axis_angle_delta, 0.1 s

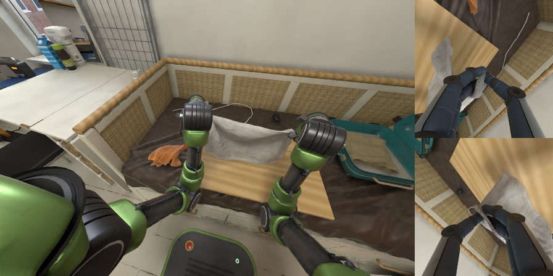R 569 -228 323, 57 -2 -82, -71 48 -51, 0, tips 0 -6 146, 12 5 146, -12 6 147. L 567 156 327, 57 3 -82, 72 47 51, 0, tips 0 4 146, 12 -4 147, -12 -5 147. Base. Head 14 48. Camera 110 19 719, 65 16 -74, 24 -97 0

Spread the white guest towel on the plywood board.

right position: 0.0 0.0 0.1; rotation: -0.99 0.00 -0.16 0.3; thumb: 0.0 3.0 -2.0; index: 0.0 -2.2 -1.3; middle: 0.0 -2.6 -1.5
left position: -0.1 -0.1 -0.1; rotation: -0.64 0.76 0.11 0.1; thumb: 0.0 -3.0 -2.0; index: 0.0 2.3 -1.4; middle: 0.0 2.3 -1.3
base: 0.0 0.0 0.0
head: -0.1 0.0
